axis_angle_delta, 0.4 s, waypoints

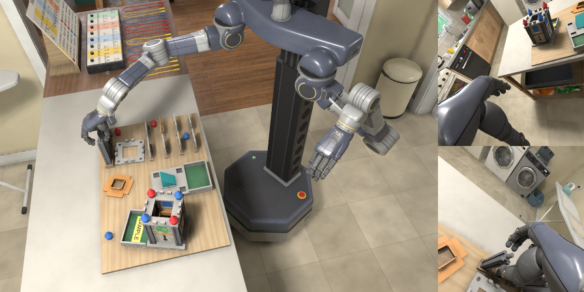R 705 -265 170, 0 0 -100, 87 -50 0, 34, tips 15 22 124, 24 72 125, 6 71 125, -9 40 66, -21 39 60. L 275 411 279, 0 0 -100, -100 0 0, 96, tips 15 12 123, 21 -106 124, 4 -106 125, -13 -107 122, -28 -104 102. Base. Camera 970 745 1219, -41 -49 -77, -74 67 -3

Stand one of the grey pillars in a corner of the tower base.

right position: -0.1 0.0 -1.5; rotation: -0.03 -0.94 -0.35 0.3; gripper: 3.5; thumb: 0.0 0.0 0.0; index: 0.0 0.0 0.0; middle: 0.0 0.0 0.0; ring: 0.0 0.1 0.0; little: 0.0 0.0 0.0
left position: 0.0 0.0 0.0; rotation: 0.60 -0.80 -0.02 0.1
base: 0.0 0.1 0.0
